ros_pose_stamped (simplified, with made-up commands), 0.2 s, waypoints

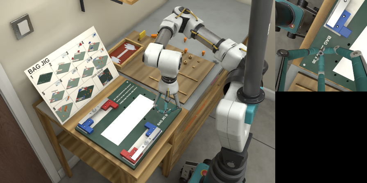R 339 28 91, 0 -1 -100, 100 -8 0, 10, tips 0 -12 199, 9 6 199, -10 6 199. Base. Camera 56 705 1004, 36 -57 -73, -85 -53 -1
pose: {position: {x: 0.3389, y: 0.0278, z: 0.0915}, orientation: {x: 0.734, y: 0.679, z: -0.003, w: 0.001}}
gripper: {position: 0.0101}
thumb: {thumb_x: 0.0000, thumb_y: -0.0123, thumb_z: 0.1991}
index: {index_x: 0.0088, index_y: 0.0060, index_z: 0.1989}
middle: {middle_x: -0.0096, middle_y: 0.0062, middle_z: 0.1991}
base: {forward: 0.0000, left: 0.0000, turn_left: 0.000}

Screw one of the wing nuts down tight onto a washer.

pose: {position: {x: 0.3406, y: 0.1064, z: 0.0916}, orientation: {x: 0.740, y: 0.672, z: -0.002, w: -0.003}}
gripper: {position: 0.0000}
thumb: {thumb_x: 0.0000, thumb_y: -0.0045, thumb_z: 0.1965}
index: {index_x: -0.0010, index_y: 0.0001, index_z: 0.1950}
middle: {middle_x: 0.0005, middle_y: -0.0008, middle_z: 0.1950}
